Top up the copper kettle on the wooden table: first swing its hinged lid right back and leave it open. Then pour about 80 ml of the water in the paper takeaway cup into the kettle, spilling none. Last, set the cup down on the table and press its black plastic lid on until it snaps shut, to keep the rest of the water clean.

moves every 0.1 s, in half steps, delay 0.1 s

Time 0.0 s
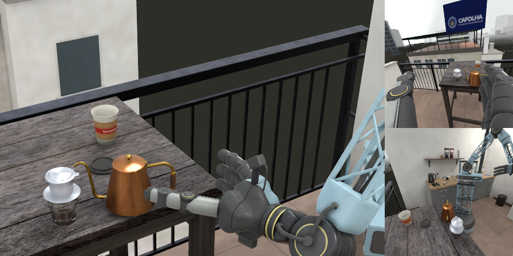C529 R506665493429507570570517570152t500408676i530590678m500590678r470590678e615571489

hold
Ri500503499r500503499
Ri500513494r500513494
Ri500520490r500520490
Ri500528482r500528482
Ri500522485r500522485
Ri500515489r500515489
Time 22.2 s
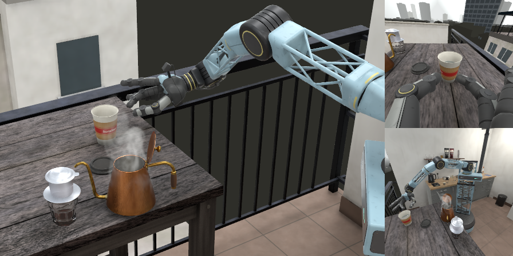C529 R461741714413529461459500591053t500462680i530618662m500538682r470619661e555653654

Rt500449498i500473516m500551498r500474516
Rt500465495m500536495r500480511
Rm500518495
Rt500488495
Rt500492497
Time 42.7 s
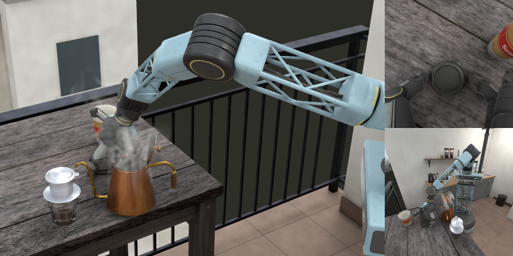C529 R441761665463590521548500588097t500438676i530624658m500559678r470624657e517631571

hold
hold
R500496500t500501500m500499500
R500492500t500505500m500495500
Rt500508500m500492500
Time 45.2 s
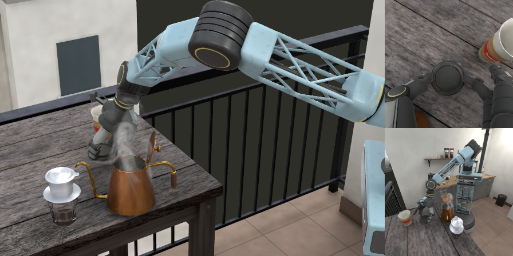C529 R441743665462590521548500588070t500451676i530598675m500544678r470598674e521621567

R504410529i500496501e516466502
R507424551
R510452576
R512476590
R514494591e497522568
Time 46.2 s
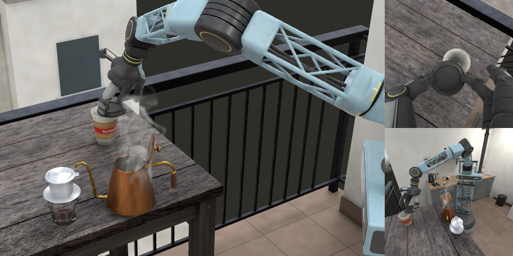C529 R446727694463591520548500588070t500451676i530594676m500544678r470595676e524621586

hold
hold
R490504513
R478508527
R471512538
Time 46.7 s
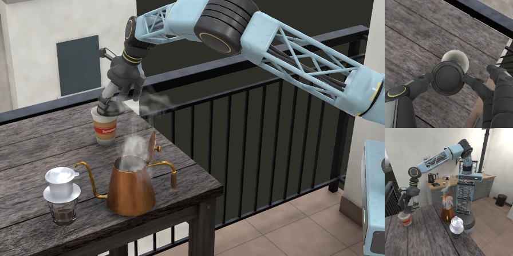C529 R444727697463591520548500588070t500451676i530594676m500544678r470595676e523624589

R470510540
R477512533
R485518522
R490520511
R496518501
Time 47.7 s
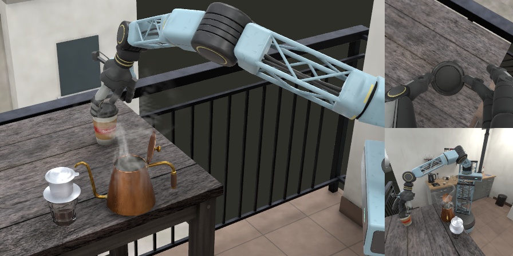C529 R438733704463590521548499588069t500451676i530594676m500543678r470595676e522633597

R500528498e496516501
R500530498e495518503
Re499512506
hold
hold
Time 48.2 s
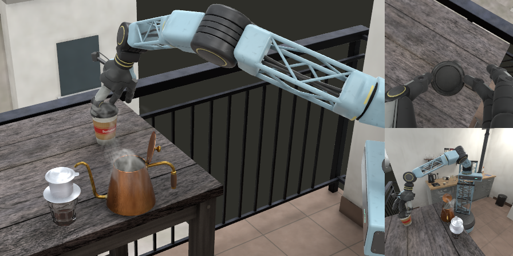C529 R438733704463590522548498588070t500451676i530594676m500544677r470595676e521634596

R500518498t500507500m500490500
R500510500t500502500m500497500
R500504500t500499500m500499500
R502502500m500501500
R502500500t500499500
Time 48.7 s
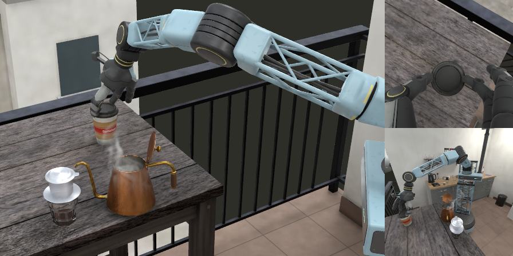C529 R438733704463591521548499588072t500449676i530594676m500544677r470595676e522633597

R502496500t500499500m500501500
R500482500t500497500i500502499m500504500r500502499
R502464498t500493499i500511495m500509500r500511494e503486494
R509440495t500490500i500520489m500511501r500518490e506470485
R515426492t500489500m500512500r500520488e513454482
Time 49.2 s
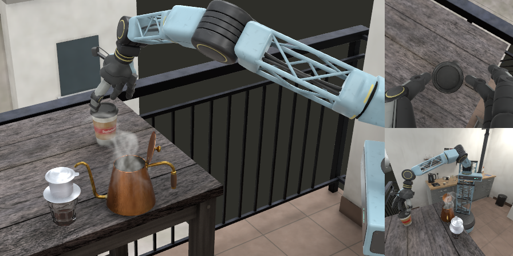C529 R439726704463591520548500588085t500444675i530604672m500552678r470604672e523630595

R520420489t500493500i500516490m500508500r500518488e515446478
R524426489t500497500i500512491m500505500r500513490e515450478
R517442490i500509492r500508493e512462484
R511460493i500505496e510476489
R505480497r500503498
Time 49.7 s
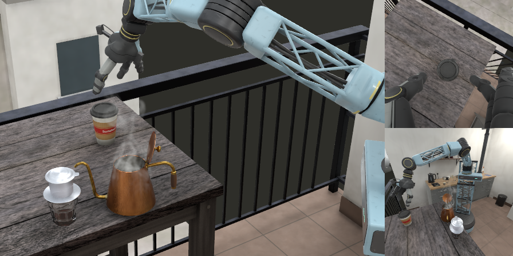C529 R444709701463591520548500588100t500437676i530619662m500560678r470623658e526618590

hold
Ri500505496
hold
Ri500502498
hold
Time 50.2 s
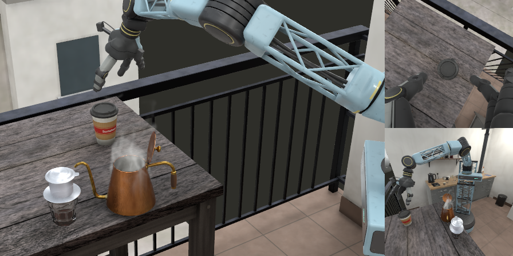C529 R444708701463591520548500588100t500438676i530625657m500561678r470625657e526618590

hold
hold
hold
hold
hold
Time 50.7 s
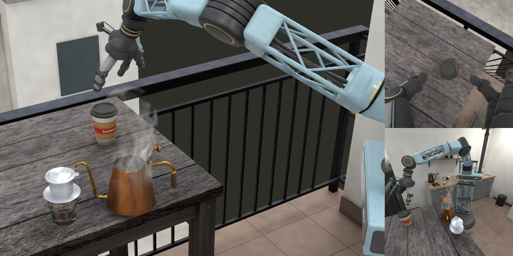C529 R444708701463591520548500588100t500438676i530624657m500561678r470625657e526618590

hold
hold
hold
hold
hold
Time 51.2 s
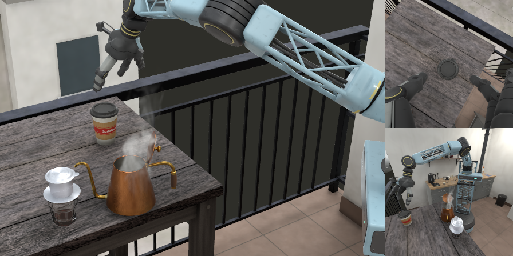C529 R444708701463591520548500588100t500438676i530624657m500561678r470625657e526618590

done
